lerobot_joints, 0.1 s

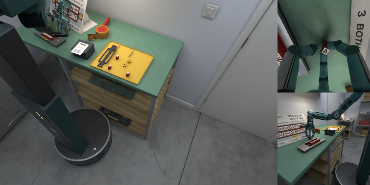R joints -33 39 62 41 -96 87, 485 346 930, 11 8 -99, 62 -78 0, 16, tips 0 -13 151, 15 9 153, -15 9 153. Torso joints 756. Base. Camera -354 -683 1836, 52 21 -82, 44 -90 5
{"j1.pos": -32.7, "j2.pos": 38.5, "j3.pos": 61.9, "j4.pos": 40.6, "j5.pos": -95.8, "j6.pos": 87.3, "grip.pos": 11, "thumb_x.pos": 0.0, "thumb_y.pos": -13.4, "thumb_z.pos": 150.9, "index_x.pos": 15.4, "index_y.pos": 8.9, "index_z.pos": 152.8, "middle_x.pos": -15.2, "middle_y.pos": 8.8, "middle_z.pos": 153.1, "t1.pos": 756.5, "forward.pos": 0.0, "left.pos": 0.0, "turn_left.pos": 0.0}

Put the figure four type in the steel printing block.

{"j1.pos": -33.0, "j2.pos": 38.8, "j3.pos": 65.4, "j4.pos": 40.5, "j5.pos": -98.0, "j6.pos": 90.5, "grip.pos": 1, "thumb_x.pos": 0.0, "thumb_y.pos": -13.2, "thumb_z.pos": 150.8, "index_x.pos": 9.4, "index_y.pos": 5.5, "index_z.pos": 150.3, "middle_x.pos": -9.0, "middle_y.pos": 5.2, "middle_z.pos": 150.5, "t1.pos": 756.5, "forward.pos": 0.0, "left.pos": 0.0, "turn_left.pos": 0.0}
